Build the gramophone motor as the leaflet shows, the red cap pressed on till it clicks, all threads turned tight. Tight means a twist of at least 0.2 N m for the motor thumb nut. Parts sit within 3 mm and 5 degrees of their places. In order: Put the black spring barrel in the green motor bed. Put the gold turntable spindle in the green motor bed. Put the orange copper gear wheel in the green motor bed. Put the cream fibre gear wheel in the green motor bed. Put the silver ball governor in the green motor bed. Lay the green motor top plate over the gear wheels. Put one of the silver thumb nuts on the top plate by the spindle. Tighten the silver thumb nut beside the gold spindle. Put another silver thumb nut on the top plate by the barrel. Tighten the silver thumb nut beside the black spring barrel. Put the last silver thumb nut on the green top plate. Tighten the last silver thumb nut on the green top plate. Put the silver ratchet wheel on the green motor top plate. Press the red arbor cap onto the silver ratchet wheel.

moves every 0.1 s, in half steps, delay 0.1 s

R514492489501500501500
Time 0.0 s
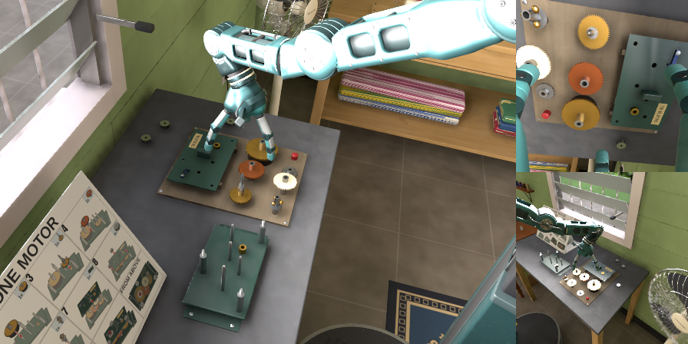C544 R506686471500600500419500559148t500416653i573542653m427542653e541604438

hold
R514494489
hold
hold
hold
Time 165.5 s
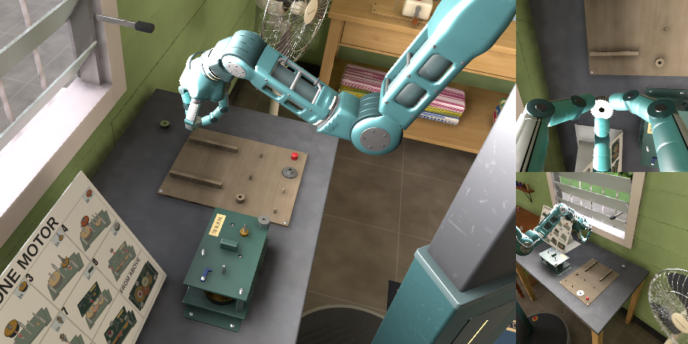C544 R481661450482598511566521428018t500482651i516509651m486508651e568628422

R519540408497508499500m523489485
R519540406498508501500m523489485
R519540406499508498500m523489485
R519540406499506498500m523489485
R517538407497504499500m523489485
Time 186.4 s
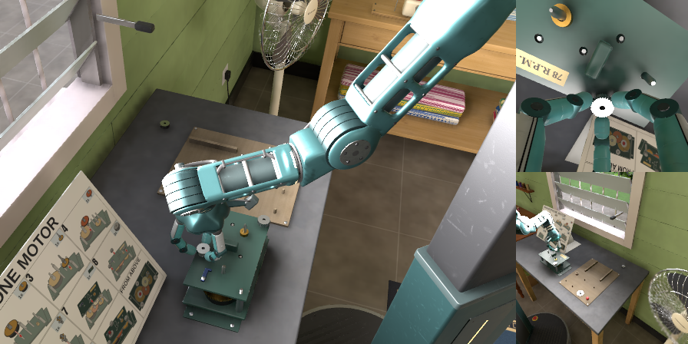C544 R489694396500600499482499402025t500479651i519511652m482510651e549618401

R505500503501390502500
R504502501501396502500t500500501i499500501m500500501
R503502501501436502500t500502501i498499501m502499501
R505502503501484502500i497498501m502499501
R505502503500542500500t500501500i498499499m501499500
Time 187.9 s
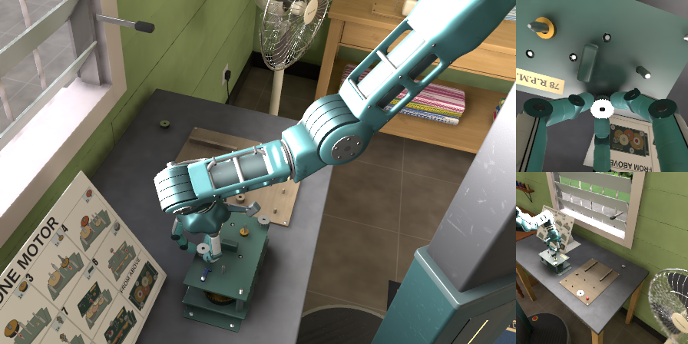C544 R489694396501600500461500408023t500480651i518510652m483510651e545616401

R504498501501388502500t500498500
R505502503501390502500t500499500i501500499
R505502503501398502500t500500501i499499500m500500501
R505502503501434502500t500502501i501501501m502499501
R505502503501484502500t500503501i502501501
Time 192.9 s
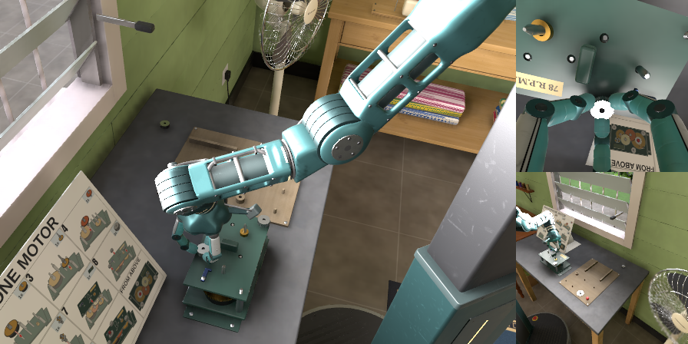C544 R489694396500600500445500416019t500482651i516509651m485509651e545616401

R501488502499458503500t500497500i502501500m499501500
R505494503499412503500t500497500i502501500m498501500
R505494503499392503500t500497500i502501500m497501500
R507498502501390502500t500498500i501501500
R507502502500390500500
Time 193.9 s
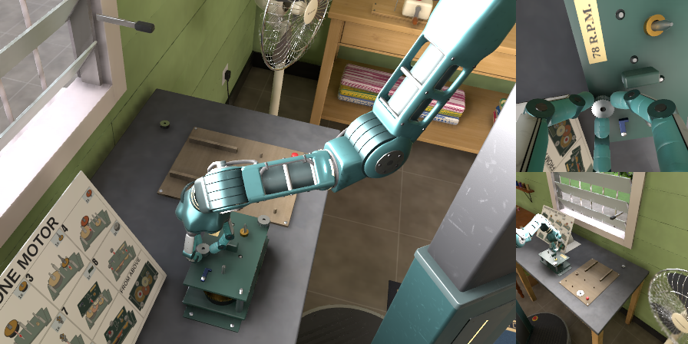C544 R489694396500600500553500415023t500481653i517510653m482510652e565627406

R503500501500608500500t500508496i489494494m511494494
R503498503500612500500t500511495i486492492m513492493
R501490502499612503500t500515492i480488488m519489489
R498486501499606503500t500512494i484490491m515491492
R496484501499566503500t500504499i495497498m505497498
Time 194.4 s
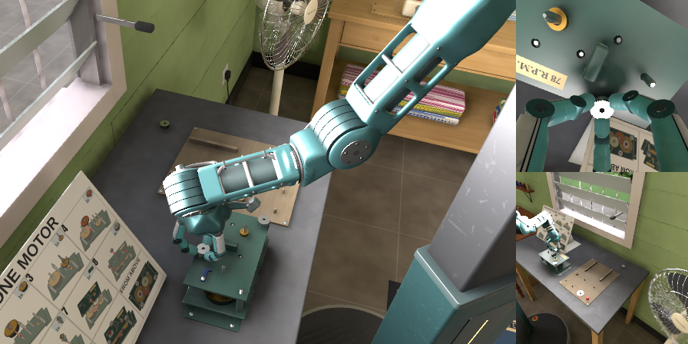C544 R489694396500600500459500409019t500482651i515509651m485509651e549618401

R496482501499516503500t500499500i501501500m499500500
R501486502497458503500t500498500i502501500m499501500
R505494503497412503500t500497500i502501500m498501500
R504496501499392503500i502501500
R504498501501388502500t500498500
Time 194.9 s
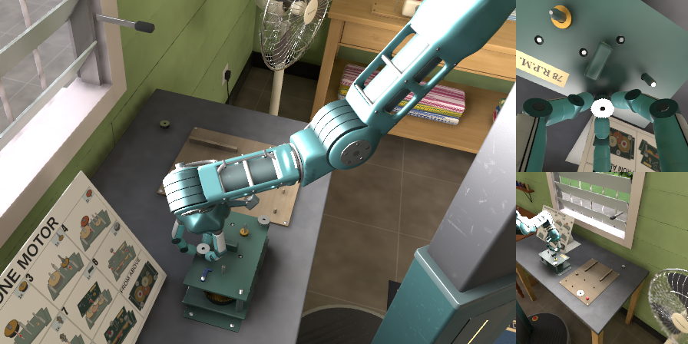C544 R489694396500600499492499400025t500479651i519511652m482510651e553620402

R505500503501390502500
R504502501501396502500t500501501i499500501m500500501
R504502501501434502500t500503501i498499501m502499501
R505502503501484502500i497498501
R505502503500544500500t500501499i498499499m502499499
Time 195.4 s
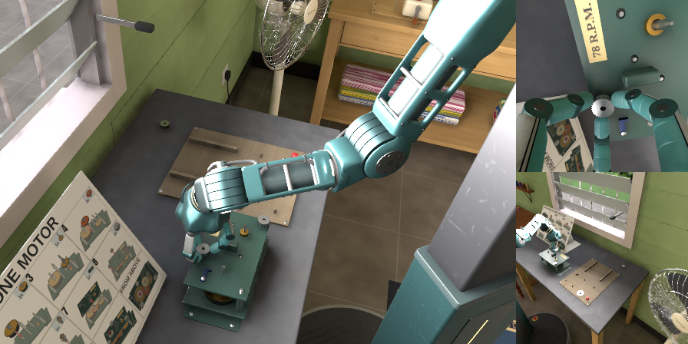C544 R489694396500600500557500418023t500481652i518510653m483510652e565627406

R504500501500588500500t500508497i489494495m510494495
R504498501500608500500t500511495i485492492m515492492
R505498503500612500500t500514494i482489490m518489490
R501492502498612501500t500515493i482489489m518490490
R498486501499604503500t500511495i486492493m513493493
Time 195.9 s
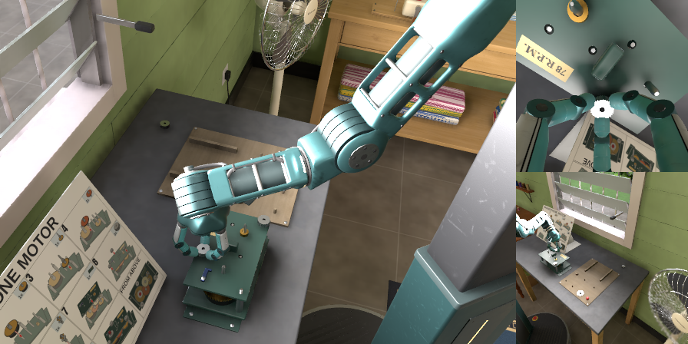C544 R489694396500600500478500403019t500482652i516509651m485509651e552620402

R496484501499566503500t500503499i496497498m505497498
R496482501t500499500i501500500m499500500
R496482501497504505500t500498500i501501500
Rt500498500i502501500m499501500
Rt500497500i502501500m498501500
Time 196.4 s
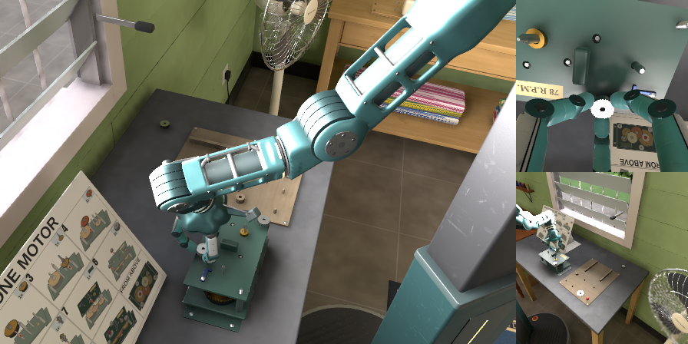C544 R489694396501600500441501419023t500480652i518510652m483510652e543614401

Rt500497500i502501500
R497488499499492504500
R502492499499452504500t500498500m498501500
R506498500499412503500i501501500
R507498502499394503500m498501500
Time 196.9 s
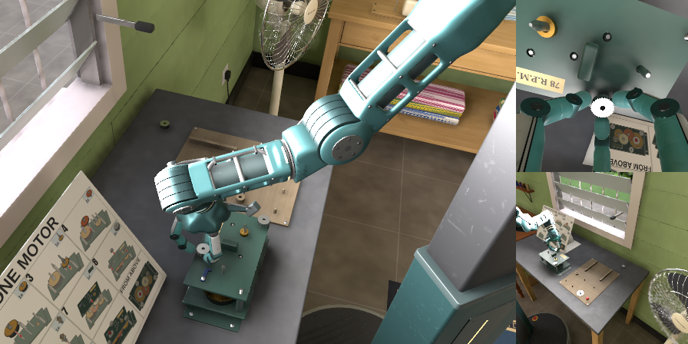C544 R489694396500600500462500407029t500477652i520511652m481511652e545616401

R507498502501390502500t500499500i501501500
R507500502501388502500
R504502501501396502500t500502501i498499501m501499501
R503504501501436502500t500504501i496498501m503498501
R503504501501486502500i496498500
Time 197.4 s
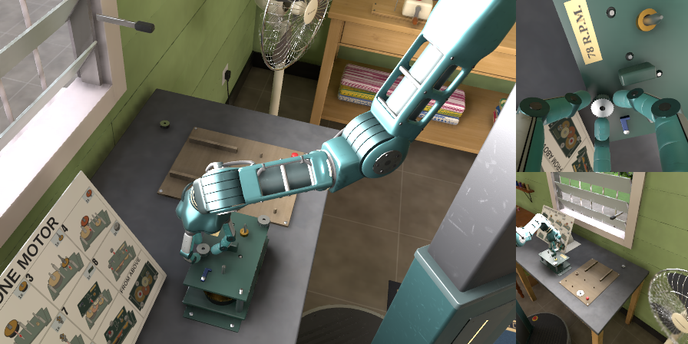C544 R489694396500600500555500416030t500477652i520512653m480512652e563626405

R504502501500542500500t500502500i498499500m502499500
R507500502500588500500t500506498i492495497m507496497
R505498503500608500500t500511495i486492493m514492493
R505496503500612500500t500512495i485491492m514492493
R501490502498612501500i487492493
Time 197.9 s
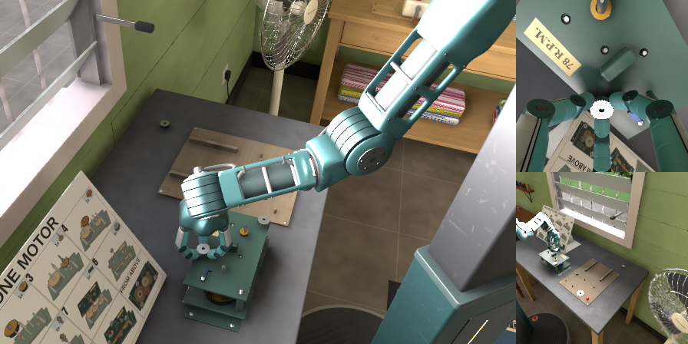C544 R489694396500600500498500400020t500481652i516509652m484509652e556622402

R498486501499604503500t500507497i490494495m509495496
R498482501499566503500t500502499i497498499m503498499
R498482501499516504500t500499500i501500500m499500500
R501488502499458503500t500498500i501501500
R505494503498412501500t500498500i501501500m499501500
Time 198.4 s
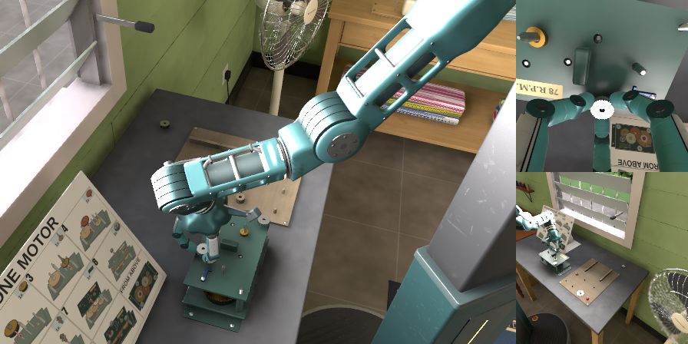C544 R489694396501600501447501415023t500481652i517510653m483510652e544615401

R504494501499392503500t500497500i502501500m498501500
R504496501499388503500t500497500i503502500m497502500
R505500503501388502500t500497500
R503502501501396502500t500503500i497498500m503499500
R503502501501436502500t500504500
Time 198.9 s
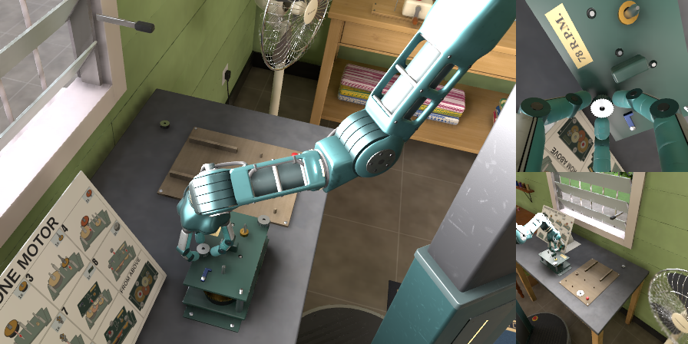C544 R489694396501600500550499413029t500477652i520511653m480511652e563626405

R503502501501484502500t500504500m504498500
R504502501501542502500t500502499i496498498m503498498
R504500501500588500500t500506498i490494495m509495496
R505500503500608500500t500510495i486492492m513493493
R505498503500612500500t500512494i485491491m515491492
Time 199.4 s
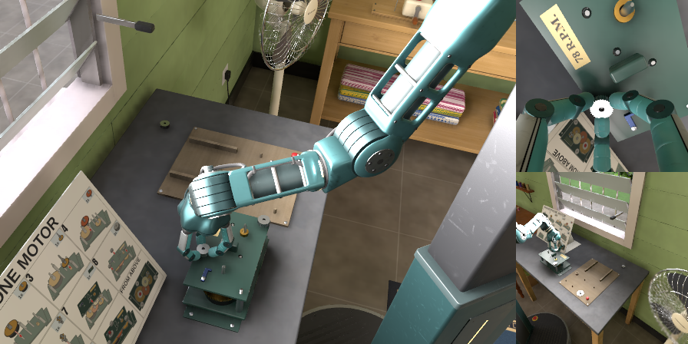C544 R489694395500600500519500402020t500481652i516509652m484509652e559624403

R501492502499612503500m514492492
R499486503499604503500t500508496i489493494m510494494
R497482503499566503500t500503499i497498498m504498498
R496482501499516503500t500499500i501500500m500500501
R501488502497458503500t500498500i501501500m499500500
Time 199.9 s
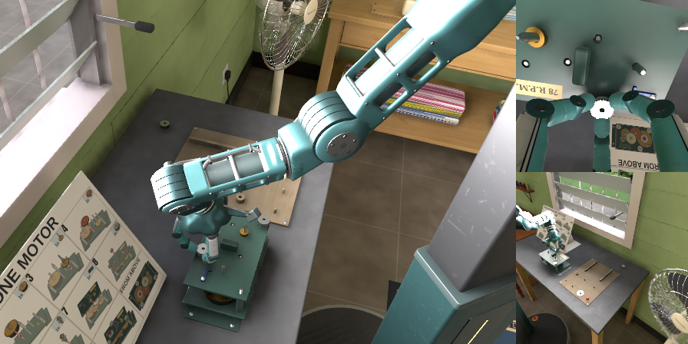C544 R489694396501600501442501418020t500482651i516509652m484509651e543614401

R505494503497412503500t500498500i501501500m499501500
R505494503499392503500t500497500i501501500m498501499
R504496501501388502500i501501499m498501499
R504500501501388502500i501501500m498501500
R502502499501396502500t500501501i499499501m500500501
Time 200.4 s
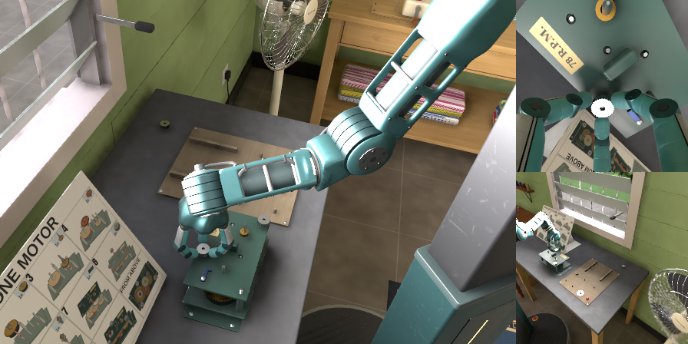C544 R489694396501600500522499402027t500478652i518511651m482511651e556622403

R503502501501434502500t500503501i498499501m502499501
R505502503501484502500i497498501
R505502503501542502500t500500499i499499499m501500500
R504500501498588501500t500504498i493496496m506497497
R503498501500608500500t500509495i487492492m513493493
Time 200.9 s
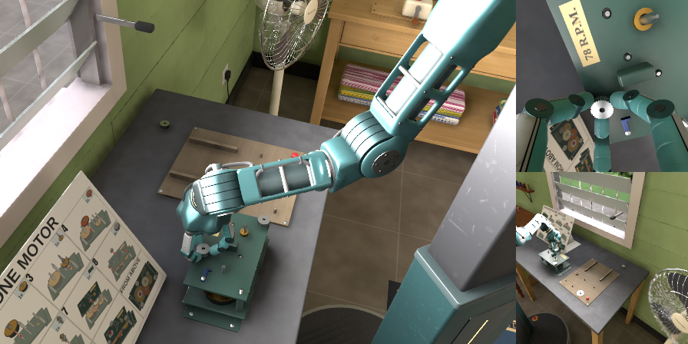C544 R489694396500600500538500408023t500480652i517510652m482510652e563626405

R503496503500612500500t500516493i480488488m520489488
R501490502501612502500t500519490i475486483m524486484
R498486501499604503500t500514493i481489488m518490489
R497482503499566503500t500504498i494496497m506496497
Rt500499500i501501500m499500500
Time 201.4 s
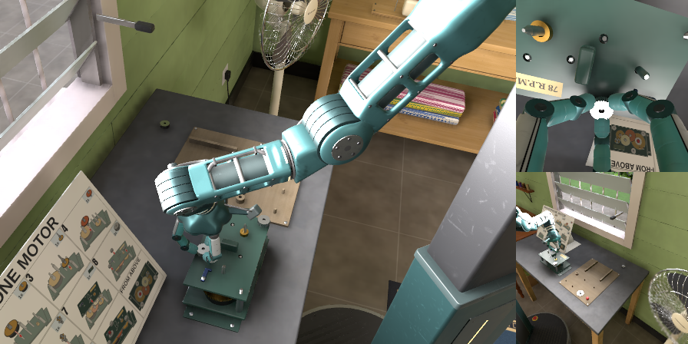C544 R489695396500600500445501416018t500482651i515509651m485509651e545616401

R496482501497504505500t500498500i502501500m499501500
Rt500497500i502501500m498501500
hold
R498486501t500499500
hold
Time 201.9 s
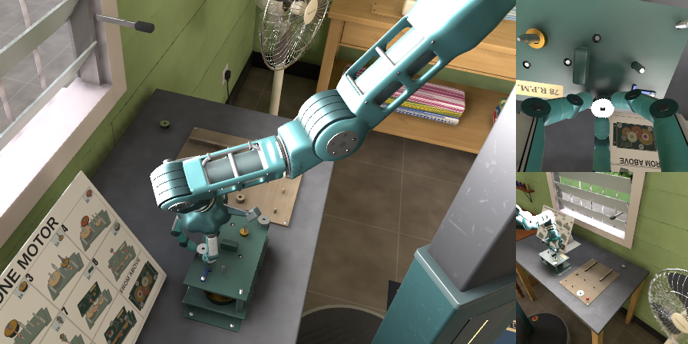C544 R489694396500600500441500419025t500479651i518511651m482510651e543614401

hold
hold
hold
R501488502
R503488501
hold
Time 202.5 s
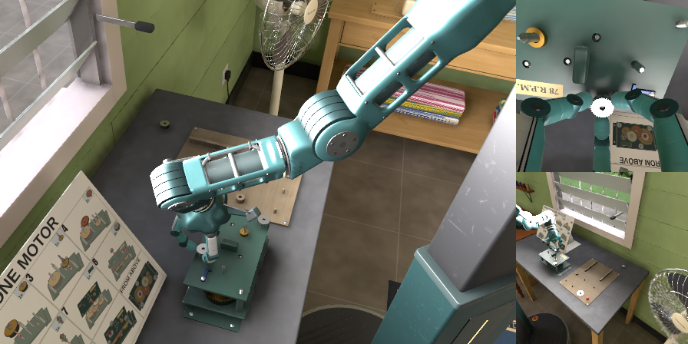C544 R489694396500600500442500419025t500479651i518511651m482510651e543614401

hold
hold
R503494501499454503500
R505500503501408502500
R506500500501390502500
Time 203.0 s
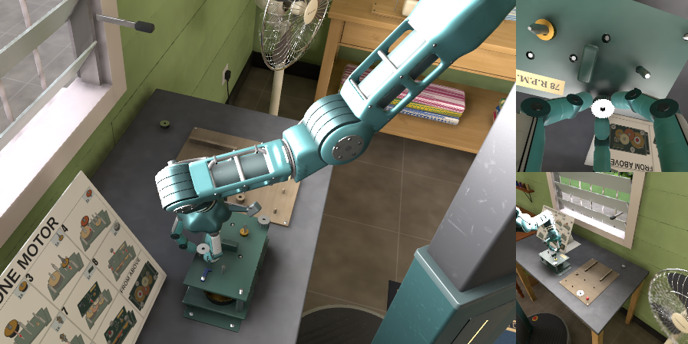C544 R489694396500600500462500408026t500479651i518511651m482510651e546616401

R508500499501388502500
R507500502501388502500t500499500i501501500m499501500
R505502503501398502500t500500501i500500501m500500501
R503502503501436502500t500502501i498499501m502499501
R503502503500484500500t500502501m502499501
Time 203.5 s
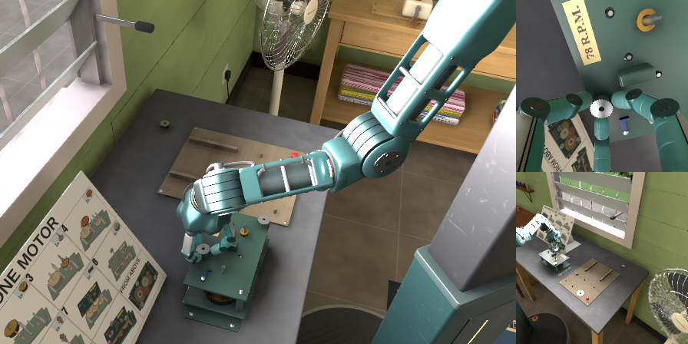C544 R489694396500600500555500416027t500478652i519511652m481511652e564626405

R504502501500542500500t500503501i497498501m503498501
R504500501500588500500t500504498i494496497m506497497
R505498503500608500500t500510495i486492492m514492492
R506498505500612500500t500512493i485491490m515491490
R503492503500612500500t500510495i487492492m513492492
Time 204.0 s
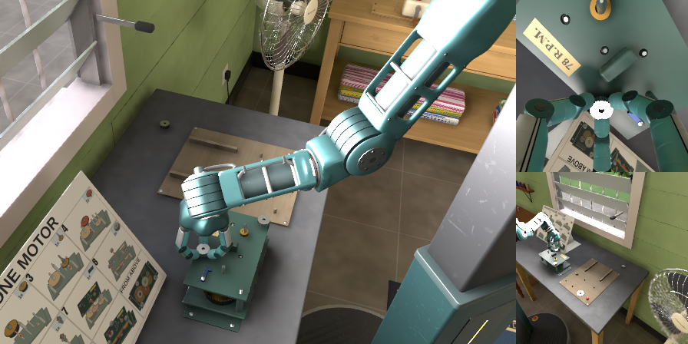C544 R489695396500600499498499400019t500481651i515509652m484509651e556622403

R501486502499604503500t500508496i489494494m511494494
R499482503499566503500t500503500i496498499m504498499
R499482503499516503500t500499500i501500500m500500501
R503488503499458503500t500498500i501501500m499501500
R507494502499412503500t500498500i501501500m499501500
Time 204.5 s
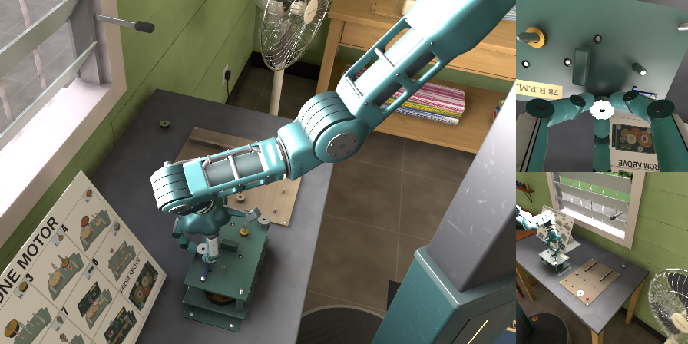C544 R489694396501600501446501416022t500481652i517510652m483510652e543614401

R507496502499392503500t500497500i501501499m498501499
R504498501500386500500t500498500
R504502501500386500500i501501500
R503502501501394502500t500501501i499500501m501499501
R503502501501434502500t500503501i498499501m502499501
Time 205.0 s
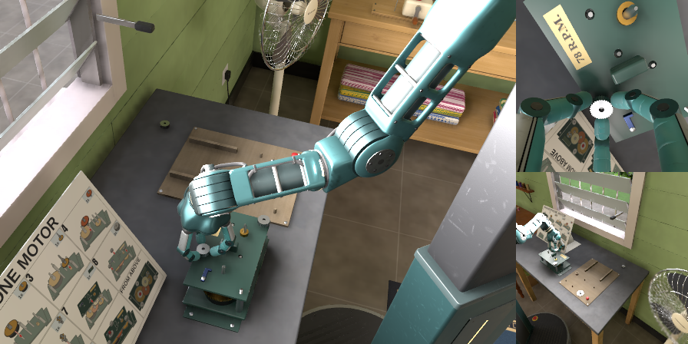C544 R490694396501600500541499409027t500478651i518511651m481511651e560624404

R503502501501484502500i497498501
R504500501499542503500t500502499i497498499m503498499
R504500501499586503500t500507497i490494495m510494495
R504498501500606500500t500510495i487492492m514492492
R505496503499612498500t500512495i486492492m515491492
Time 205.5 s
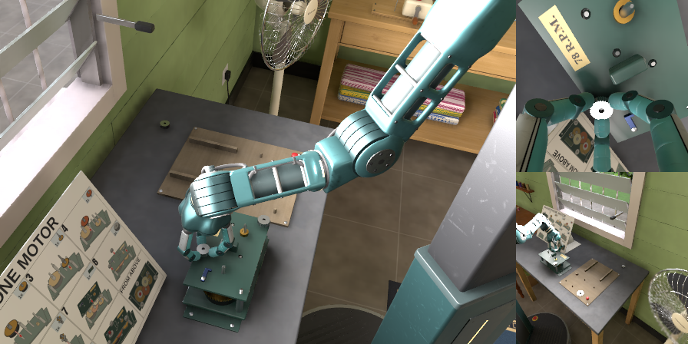C544 R489695396499600499519500402020t500481652i515509652m484509652e560624404

R501492504500612500500t500513494i484491491m516490491
R499486503499604503500t500511495i487492493m513492493
R499484503499566503500t500503499i495497498m505497498
R499484503499516503500t500499500i501500500m499500500
R501488504499458503500t500498500i501501500
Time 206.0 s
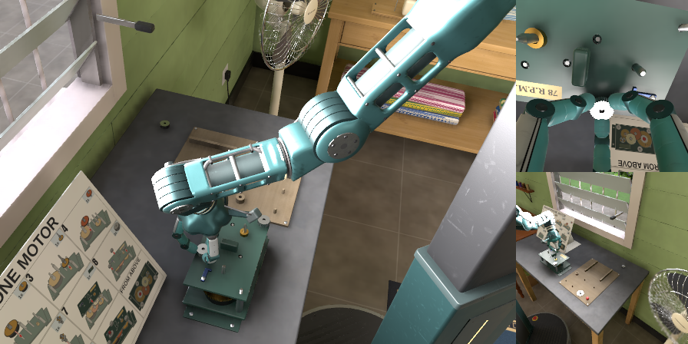C544 R489695396501600501442501418020t500482652i515509652m483510652e544615401

R505494503499412503500t500497500i501501500m499501500
R507496502499392503500t500497500i501501499m498501500
R507498502501388502500
R504502501500388500500
R503502501500396500500t500501501i499500501m501499501
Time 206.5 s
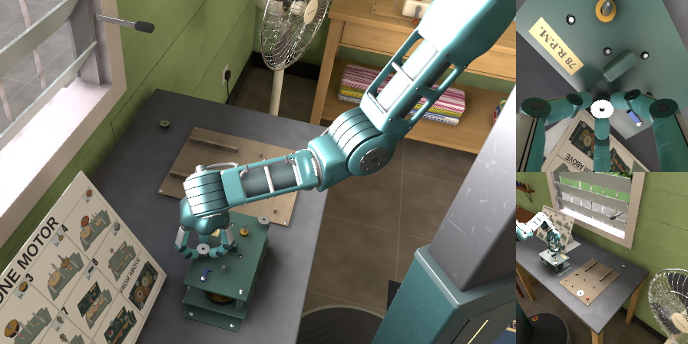C544 R489694396500600500523500403026t500478652i518510651m481511652e557623403

R503502503501436502500t500503501i498499501m503498501
R504502501501486502500
R506502500499542503500t500503499i497498499m504498498
R506500500498588501500t500507496i490494495m510494494
R505500503500608500500t500507496m510494494
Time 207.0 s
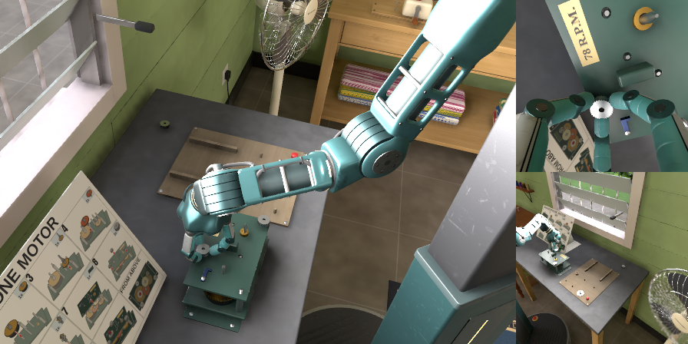C544 R490694396500600499538500408022t500481652i516509652m483510652e563626405

R505498503502610499500t500510495i489494494m512493493
R501492504500610500500t500513494i484491491m517490491
R499486503499604503500t500511495i487492493m514492493
R499484503499566503500t500503499i496497498m505497498
R499484503497524505500t500499500i501500500m499500500
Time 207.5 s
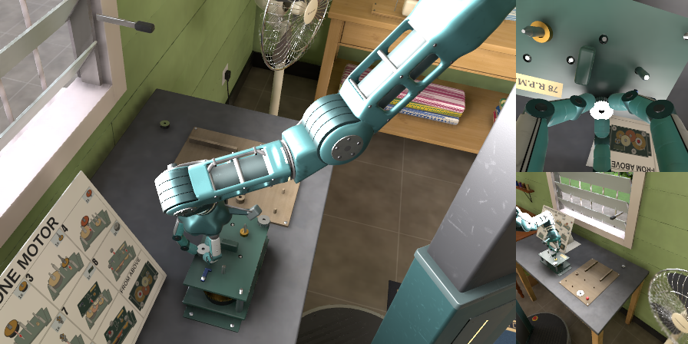C544 R489695396501600501443501418019t500482651i515509651m484509652e543614401

Rt500498500i501501500
R499484503t500497500i502501500m499501500
Rt500497500i502501500m499501499
Rt500498500
hold
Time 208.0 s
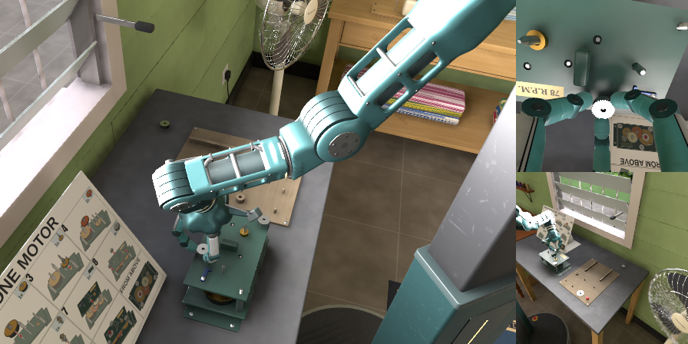C544 R490694396500600500441500419026t500478651i518511652m481511651e544615401

hold
R497488499
R497488499
hold
Rt500499501i501501500m499501501
